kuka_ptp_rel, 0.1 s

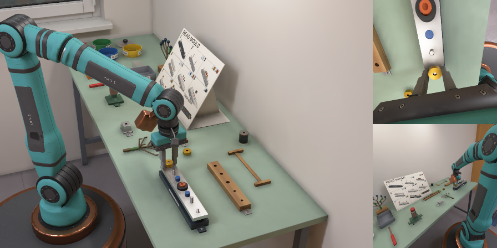R joints 33 -12 124 0 68 -136, 435 -243 65, 0 0 -100, -97 -23 0, 31. Camera 130 -1571 1050, 23 82 -52, 97 -26 1

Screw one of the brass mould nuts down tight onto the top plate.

PTP_REL {A1 0.05, A2 0.08, A3 -0.17, A4 -0.01, A5 0.14, A6 12.02}
GRIP(28.7)
